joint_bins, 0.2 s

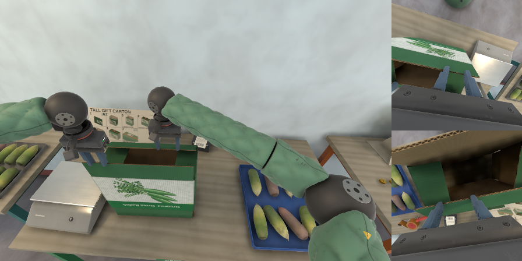R joints 88 28 -82 90 87 -97 61, 844 -40 405, 0 0 -100, -2 100 0, 65. L joints 97 46 -90 110 96 -93 66, 729 170 442, 0 0 -100, -2 100 0, 35. Torso joints 765. Base. Camera 388 -159 915, 74 2 -68, 5 -100 2

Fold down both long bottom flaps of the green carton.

124 130 125 133 125 132 131 151 128 128 128 128 127 128 128 81 130 128 128 128
